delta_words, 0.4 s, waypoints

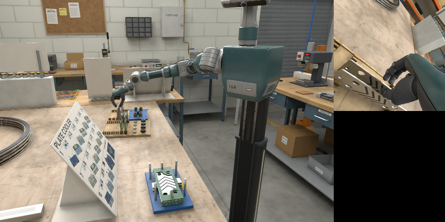R -322 461 1489, -12 98 18, -99 -11 -7, 13, tips 15 33 125, 23 61 125, 6 61 125, -10 40 66, -21 39 60. Base. Camera 545, 0 32 95, 100 0 0

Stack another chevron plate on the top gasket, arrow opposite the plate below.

R right 1 down 7 tipaway 0 close 2t500503500i500498500m500498500r500500499l500500500 B500500500
